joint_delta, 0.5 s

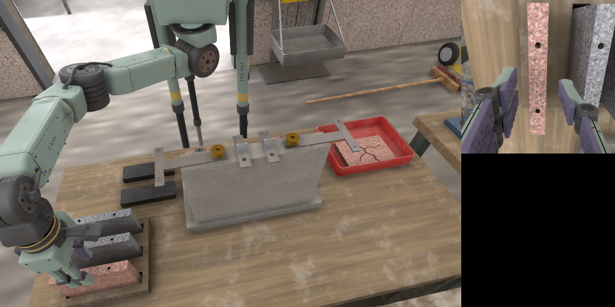R joints 42 102 -87 57 -81 99 -89, 861 -145 152, 0 0 -100, -96 -26 0, 42. Torso joints 598. Base. Camera 1032 190 711, -66 -8 -75, -8 100 -4

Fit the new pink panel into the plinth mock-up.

R510475488526488472512500 B500500500
